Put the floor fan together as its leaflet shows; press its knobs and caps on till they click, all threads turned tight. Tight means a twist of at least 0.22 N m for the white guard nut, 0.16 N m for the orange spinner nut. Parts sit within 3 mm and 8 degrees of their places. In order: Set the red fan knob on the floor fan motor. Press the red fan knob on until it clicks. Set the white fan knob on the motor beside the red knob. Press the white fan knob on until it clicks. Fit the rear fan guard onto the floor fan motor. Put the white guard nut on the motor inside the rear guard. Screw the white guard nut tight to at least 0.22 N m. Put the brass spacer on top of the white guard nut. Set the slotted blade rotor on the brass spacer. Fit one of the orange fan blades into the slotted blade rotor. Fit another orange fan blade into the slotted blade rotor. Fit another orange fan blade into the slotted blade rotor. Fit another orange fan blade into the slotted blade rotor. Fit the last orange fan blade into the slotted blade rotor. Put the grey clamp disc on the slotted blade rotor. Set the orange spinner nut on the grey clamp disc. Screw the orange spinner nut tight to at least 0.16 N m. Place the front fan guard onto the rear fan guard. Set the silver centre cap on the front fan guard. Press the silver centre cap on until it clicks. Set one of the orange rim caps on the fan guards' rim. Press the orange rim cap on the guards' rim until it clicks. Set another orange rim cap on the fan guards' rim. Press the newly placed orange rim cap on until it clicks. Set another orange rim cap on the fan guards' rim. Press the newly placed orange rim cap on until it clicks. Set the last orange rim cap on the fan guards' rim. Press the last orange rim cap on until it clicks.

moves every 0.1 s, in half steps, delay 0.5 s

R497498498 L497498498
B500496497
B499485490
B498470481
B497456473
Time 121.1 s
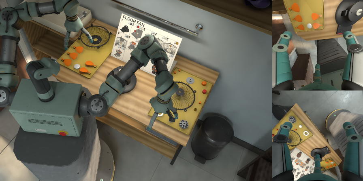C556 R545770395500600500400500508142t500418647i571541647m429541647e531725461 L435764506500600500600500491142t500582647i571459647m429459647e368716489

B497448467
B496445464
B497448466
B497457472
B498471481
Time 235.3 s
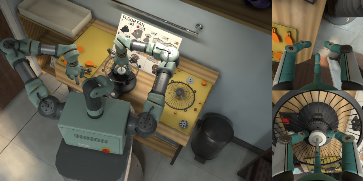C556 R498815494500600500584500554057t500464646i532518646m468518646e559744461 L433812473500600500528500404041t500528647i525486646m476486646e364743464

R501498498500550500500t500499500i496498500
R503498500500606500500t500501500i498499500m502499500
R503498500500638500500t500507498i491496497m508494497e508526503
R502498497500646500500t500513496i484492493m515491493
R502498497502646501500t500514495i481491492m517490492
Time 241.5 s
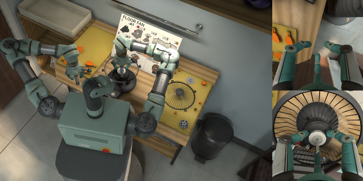C556 R498815494500600500594500466058t500463647i532518647m468519646e559748461 L433812473500600500528500404041t500528647i525486646m476486646e364743464

R502498497499362502500t500505500i496498500m503498500
R502496497499362502500t500506500i495498500m504498500
R501498498499370502500t500506500i495497500m504498500
R501498498500410500500t500506500i498499500m504498500
R501498498500462500500t500501500i501500500
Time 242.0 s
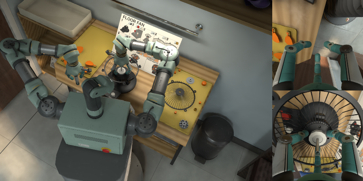C556 R498815494501600500576499565058t500463647i532518647m468519646e558743461 L433813473500600500528500404041t500528647i525486646m476486646e364743464

R503496500502536501500m504498500
R503498500502594501500t500507498i493496498m506497499e505520504
R501498498500634500500t500514496i485491495m512493496
R501498498500646500500t500518493i480489492m515490493
R501498498500648500500m515490493
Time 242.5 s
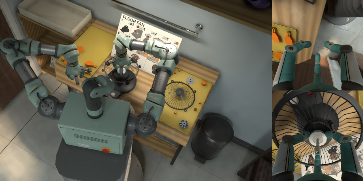C556 R498815494500600500497500600047t500469647i528516647m472516646e557739460 L433813473500600500528500404041t500528647i525486646m476486646e364743464

R502498497501648498500
R502498497500648500500t500516494
R504498498500648500500m515489493
R504496498500648500500e505530504
R502498497500648500500
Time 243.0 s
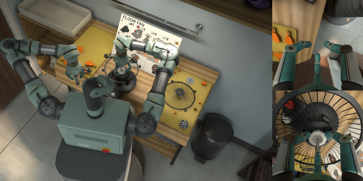C556 R498815494500600500567500574044t500470647i526515646m475515646e558742460 L433813473500600500528500404041t500528647i525486646m476486646e364743464

R502498497500648500500
R502498497500646500500
R502496497500646500500
R502496497500646500500
R502496497501648498500
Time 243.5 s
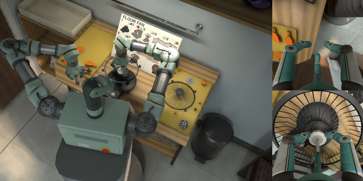C556 R498815494500600500596500473044t500470647i526515646m474515646e559746461 L433813473500600500529500404041t500528647i525486646m476486646e364743464

R502498497500648500500e500538503
R502496497500648500500
R502496497500648500500
R501496498500646500500
R501498498500646500500i484489493
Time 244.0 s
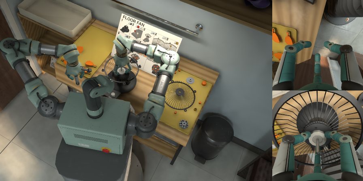C556 R498815494500600500518500402044t500470647i526515646m474515646e560752461 L433813473500600500528500404041t500528647i525486646m476486646e364743464

R501498498500646500500
R501496498500648500500e492544501
R501496498500648500500
R501496498500648500500
R501496498500646500500
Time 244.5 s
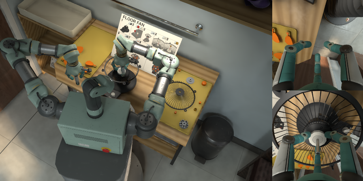C556 R498815494500600500419500441044t500470647i526515646m474515646e560760462 L433813473500600500528500404041t500528647i525486646m476486646e364743464

R501496498500638500500
R501498498500598500500m515488493
hold
hold
hold
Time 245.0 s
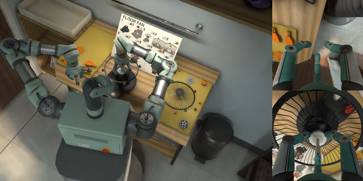C556 R498815494500600500411500546044t500470647i526515646m475515646e559769462 L433813473500600500528500404041t500528647i525486646m476486646e364743464

R503496500500500500500
Rt500512496i487492495m511490495
Rt500504499i495497499m504497499
R503496500501490498500t500499500i501500500m499500500
R504496498501450498500t500498500i502501500m498501500
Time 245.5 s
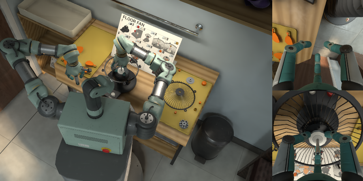C556 R498815494500600500448500585044t500470647i526515646m475515646e558773462 L433812473500600500528500404041t500528647i525486646m476486646e364743464

R502496497500406500500t500498500i502502500m497502500
R502496497500374500500t500497500i503502500m496502500
R502498497500362500500t500496499i503503499m496502500
R501498496500360500500m497502500e504468501
R500498497500358500500t500498500i501501500
R500496497500358500500m499501500
R501496498500358500500
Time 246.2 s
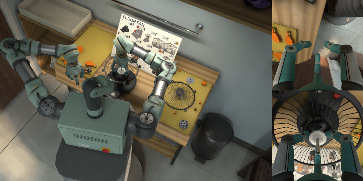C556 R498815495500600500429500571049t500467647i529516647m473516646e558771462 L433813473500600500528500404041t500528647i525486646m476486646e364743464

R502496497500360500500
R502498497500360500500
R502498497500360500500
R501496498500358500500
R501496498500358500500e498478499
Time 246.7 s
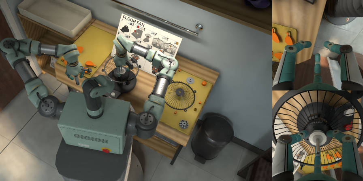C556 R498815494500600500404500473058t500463647i532518647m469518646e560763462 L433812473500600500528500404041t500528647i525486646m476486646e364743464

R501496498500358500500
R502498497500358500500
R502496497500360500500
R501498496500360500500
R500498497500360500500
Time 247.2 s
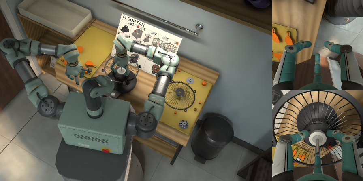C556 R498815494500600500478500403058t500463647i532518647m468519646e560755462 L433813473500600500528500404041t500528647i525486646m476486646e364743464

R501498498500358500500
R501496498500366500500
R502496497500406500500
R502498497500452500500
hold
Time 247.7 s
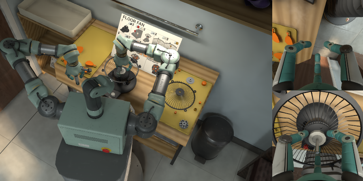C556 R498815494500600500575500434058t500463647i532518647m468519646e560749461 L433812473500600500528500404041t500528647i525486646m476486646e364743464

R501498498
hold
hold
hold
hold
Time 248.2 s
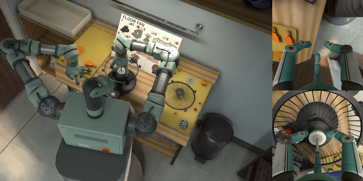C556 R498815494501600500599499512058t500463647i532518647m468519646e559744461 L433813473500600500528500404041t500528647i525486646m476486646e364743464

R500498497
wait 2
Rt500506500i495497500m504498500
R501496498499502502500
Rt500506500m504497500
R502498497500508500500t500506500i495497500m504497500
R502498497500536500500t500501500i495497500m499500500
R502498497500570500500t500502499i499500500m500499500
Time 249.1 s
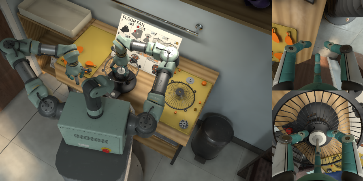C556 R498815494500600500599499512058t500463647i532518647m468519646e558744461 L433813473500600500528500404041t500528647i525486646m476486646e364743464

R501498498500598500500t500507498i492496497m507496498
R502500497500606500500t500513496i486492494m515492495e502528504
R502498497500608500500t500517494i481490491m519489492
R502498497500610500500m517490493
R502498497500610500500i481490492
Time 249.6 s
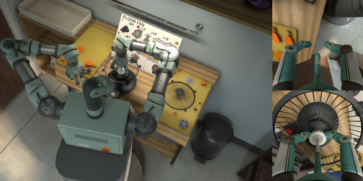C556 R497815494500600500600500506047t500469647i527515647m472516647e558745461 L433813473500600500528500404041t500528647i525486646m476486646e364743464

R502498497500610500500
R502498497500610500500
R502498497500606500500
R502498497500590500500
R501498496500570500500
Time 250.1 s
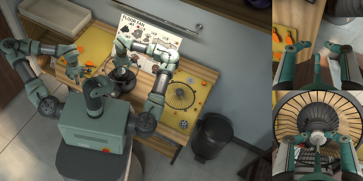C556 R497815494500600500576500435044t500471647i526515646m474515646e560749461 L433813473500600500528500404041t500528647i525486646m476486646e364743464

R501496496500556500500
R501496496500550500500
R501498496500550500500
R501498496500550500500
R500498497500550500500
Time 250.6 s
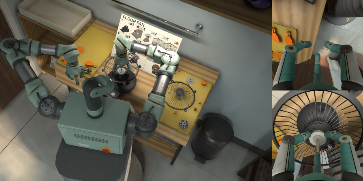C556 R498815495500600500505500400043t500471647i526515646m473515646e560753461 L433813473500600500528500404041t500528647i525486646m476486646e364743464

R500496497500550500500
R500496497500550500500
R500496497500550500500i482489492m517492493e496518502
R500498497500548500500
R501498496500550500500
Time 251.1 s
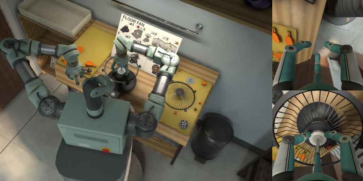C556 R498815495500600500465500406043t500471647i526515646m473515646e560756462 L433813473500600500528500404041t500528647i525486646m476486646e364743464

R501496496500550500500
R501496496500550500500
R501496496500550500500m515490494
R501496496500550500500
R501496496500550500500
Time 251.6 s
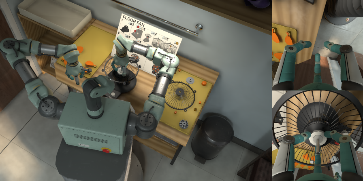C556 R498815495500600500433500426043t500471647i527514646m475516646e560759462 L433813473500600500528500404041t500528647i525486646m476486646e364743464

R501496496500548500500i480492492m514489494
R501496496500540500500
R501496496500488500500i478494491m512486494
R501496498
Ri478497492m512484493
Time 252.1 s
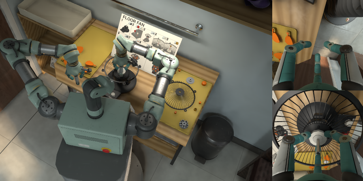C556 R498815495500600500410500456044t500470647i527513646m475516646e560761462 L433813474500600500528500404041t500528647i525486646m476486646e364743464

Ri481495493m515485493
hold
R499496502502506501500
R499496502502520501500
R499498502502528501500
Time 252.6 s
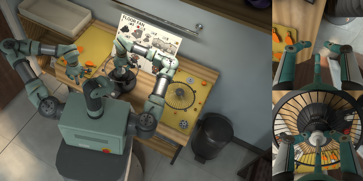C556 R498815494501600500406501467044t500470647i525513646m473517646e560762462 L433812473500600500528500404041t500528647i525486646m476486646e364743464

R500496503500522500500
R499496502500512500500
Ri479498493m513483493
hold
Ri478499492m512482493
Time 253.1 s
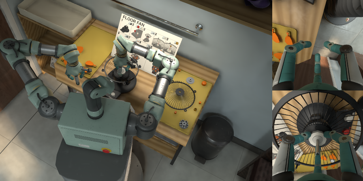C556 R498815494500600500404500471043t500471647i525512646m473517646e560762462 L433812473500600500528500404041t500528647i525486646m476486646e364743464

R501498498500500500500
Ri477500492
hold
hold
R501498498500500500500i477501492m513482493
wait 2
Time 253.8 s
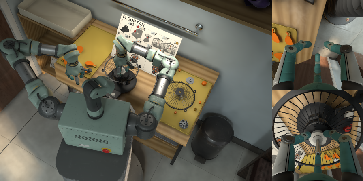C556 R498815494500600500403500478043t500471646i526511646m474517646e560763462 L433812473500600500528500404041t500528647i525486646m476486646e364743464

hold
R500496500502504501500t501512496i482499494m512487494 L496504529504470498500
R499496502t500504498i493500498m504494498 L491510563506438495500
Rt500499500i501500500m499500500 L486518601510404490500
Rt500498500i502501500m498501500 L483522619511390488500
R499498502500502500500t500497500i502502500m497501500 L481524627511380485500
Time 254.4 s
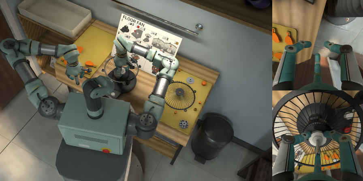C556 R498815494500600500403500476043t500471646i526512646m473516646e560763462 L433812473500600500528500404041t500528647i525486646m476486646e364743464

R500492500t500497500i502503500m496502500 L482522630510378483500
R503462500t500495500i504506500 L481522627508376479500
R506426495500498500500t500504500i498504500m504497500 L483522629508378476500
R524394488500486500500t500512500i499502500m510493500 L483522629507378473500
R549392474500470500500i499501500 L483522629507380470500
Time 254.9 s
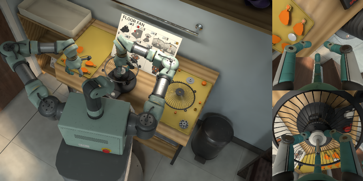C556 R498815494500600500403500478048t500468647i529512646m472517647e560763462 L431816491504600506575501434041t500528647i525486646m476486646e363748464

R587426459500448500500t500502500i499499500m504497500 L483522629504380468500
R615472448500430500500t500505498i489494498m507496497 L483524629501380464500
R632514440500420500500t500503500i497499500m503499500 L485526625500382463500
R638532440500416500500i492496500m504498500 L487532619500388463500
R634540439500416500500t500501500i498499500m502499500 L489536596500406466500
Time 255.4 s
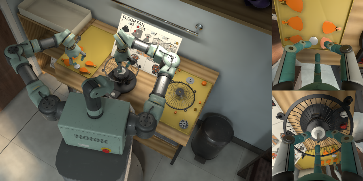C556 R499803494500600500403500474044t500473647i530517646m475514647e560756461 L426822520510598517597487522041t500528647i525486646m476486646e364757467

R634544439498416499500t500508497i489493496m510494496 L492536569500426473500
R632544438498416499500t500501500i497498500m500500501 L497524535500456483500
R632542438500416500500t500499501i498499501 L501508513501480491500
R632542438500416500500t500499501i501500501m500500501 L502498501
R632542440501416498500t500498501i500500501m498501501
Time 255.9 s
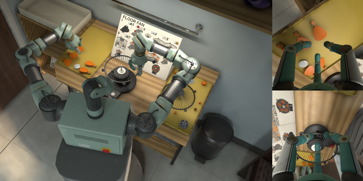C556 R525800483500600501431500428030t500479647i523514646m481511646e583748448 L422828549515595528538468587041t500528647i525486646m476486646e373767472

R632544440501416498500
R631544442501416498500
R632544440500416500500
R632542440500416500500
R632542440501416498500
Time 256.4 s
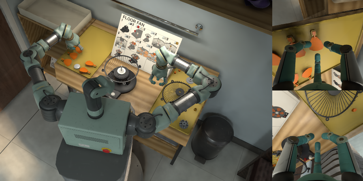C556 R554810470499600500487500401023t500481646i518511646m484509646e605751425 L421832556517593533511465593041t500528647i525486646m476486646e377773474

R630542441501416498500
R626544443501418498500
R616544446500422497500
R591542457500436497500
R561536470501452498500
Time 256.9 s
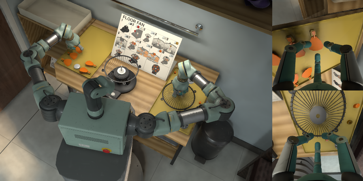C556 R584820457499600500548501412025t500479647i518511646m482510647e617756397 L422832556517593533511465593041t500528647i525486646m476486646e377773474

R533526485500470500500
R519514491500484500500
R505504496
R500500497501498498500
hold
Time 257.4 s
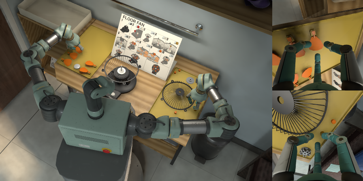C556 R609830446499600500588501452025t500479647i518511647m482510647e620761377 L422832555517593533511465593041t500528647i525486646m476486646e377773474

hold
hold
hold
hold
hold
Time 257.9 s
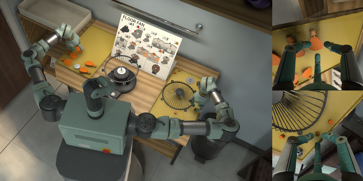C556 R613834445499600500592501461025t500479647i518511647m482510647e620762375 L422832556517593533511465593041t500528647i525486646m476486646e377773474

R497496500
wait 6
R498510496
R496524495498500499500
R498534493
R498530496
R498520496
R497510498
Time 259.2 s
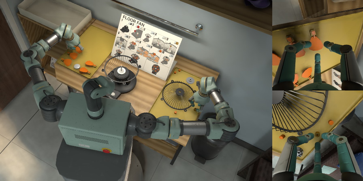C556 R612833445500600501592501461025t500479647i518511647m482510647e620762375 L422832556517593533511465593041t500528647i525486646m476486646e377773474

hold
R498500499t500505500i497498500m504498500
R498498499500502500500i496498500m505497500
Rt500506500i496498500
Rt500505500i496498500m506496499
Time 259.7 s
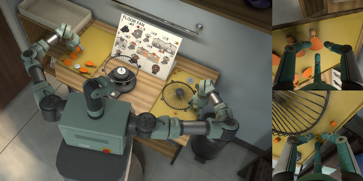C556 R612840444500600500592500461025t500479647i518511647m482510647e620763376 L422832556517593533511465593041t500528647i525486646m476486646e377773474

Rt500506500i496497500m506497500
Rt500500499i498498500
Rt500503498i497498498m504497497
Rt500506496i492495495m508495494
Rt500510495i488494493m511493492
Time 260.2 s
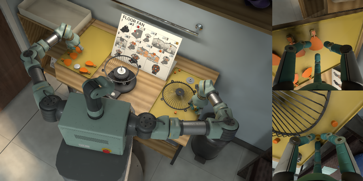C556 R612840444500600500592500461018t500484647i515509647m485509647e620763377 L422832555517593533511465593041t500528647i525486646m476486646e377773474

hold
hold
Ri490494495m511494495
hold
R498490499
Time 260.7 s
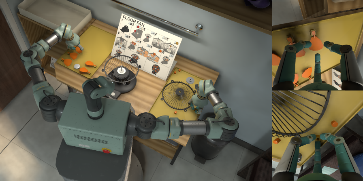C556 R612840444500600499592500461014t500486647i514508647m487507647e620763377 L422832556517593533511465593041t500528647i525486646m476486646e377773474

R498476499
R498466499
R498462499
R498470499
R498480499
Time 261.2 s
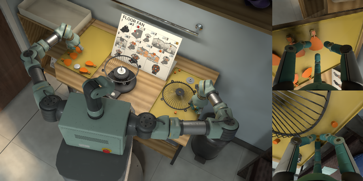C556 R612840444500600500592500461012t500487646i513508646m488507646e620763377 L422832556517593533511465593041t500528647i525486646m476486646e377773474

hold
hold
Ri490493495m510493494
hold
R490484503
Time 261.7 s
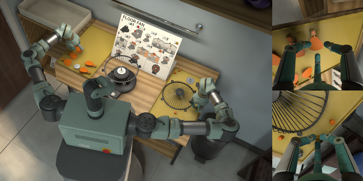C556 R612835444500600500592500461012t500487646i513508646m488508647e620762375 L422832556517593533511465593041t500528647i525486646m476486646e377773474

R474460508
R444442523
R407438539e496476559
R379446551e494470587
R367450557500498500500
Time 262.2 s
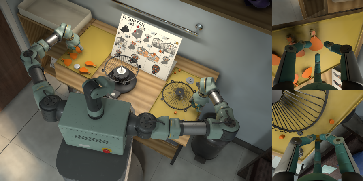C556 R612834444500600500592500461012t500487646i513507646m487507647e620762375 L422832556517593533511465593041t500528647i525486646m476486646e377773474

R366454556
R368454555
R367454554
R368452555
R367452557502498501500
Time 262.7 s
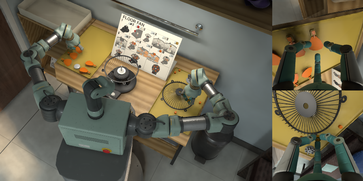C556 R596823452500600500592500461012t500487646i513507646m487507647e619759383 L422832556517593533511465593041t500528647i525486646m476486646e377773474

R368454555
R368454555e425464621
R367454554499498502500
R368452555
R368454555
